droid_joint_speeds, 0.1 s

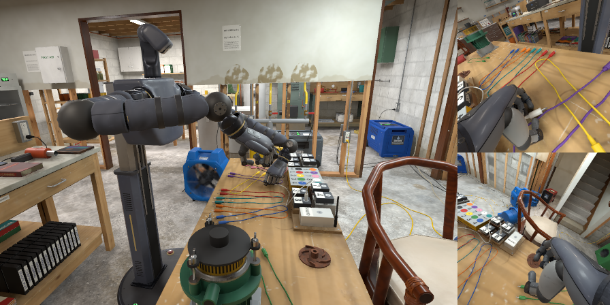R joints 94 77 -92 104 93 -52 23, 540 -330 274, -5 27 -96, 98 18 0, 11, tips 17 28 106, 18 66 108, 6 44 74, -10 40 66, -21 39 60. L joints 62 18 -80 37 109 -87 -93, 532 159 -3, -26 10 -96, 36 93 1, 11, tips 18 -29 106, 18 -66 108, 6 -44 74, -10 -40 66, -21 -39 59. Torso joints 738. Base. Camera 625 -1016 532, -23 93 -30, 97 23 -3

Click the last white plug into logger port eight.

[0.00, -0.01, 0.00, -0.02, 0.00, 0.00, 0.00, 0.88, 0.000, 0.000, 0.000, 0.000, 0.000, 0.000, 0.000, 0.000, 0.000, 0.000, 0.000, 0.000, 0.000, 0.000, 0.000, -0.01, -0.05, 0.00, -0.11, 0.00, -0.01, -0.05, 0.89, 0.000, 0.000, 0.000, 0.000, 0.000, 0.000, 0.000, 0.000, 0.000, 0.000, 0.000, 0.000, 0.000, 0.000, 0.000, 0.000, 0.000, 0.000, 0.00]
